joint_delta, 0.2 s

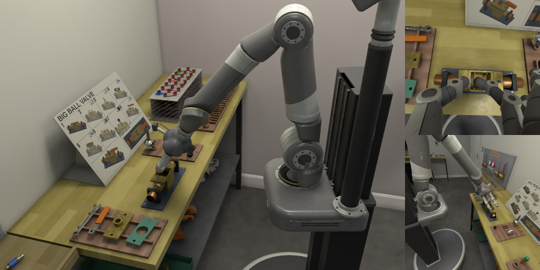R joints 0 2 -10 138 -24 10 113, 527 -100 112, 50 -15 -85, -26 -96 2, 11, tips 0 -18 175, 30 113 166, 0 16 178, -30 113 166. Torso joints 665. Base. Camera 306 1044 932, 5 -85 -52, -100 -3 -4

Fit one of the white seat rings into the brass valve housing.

R518498510499570490430501t500499501i500510492m500500499r500510492 B500500500
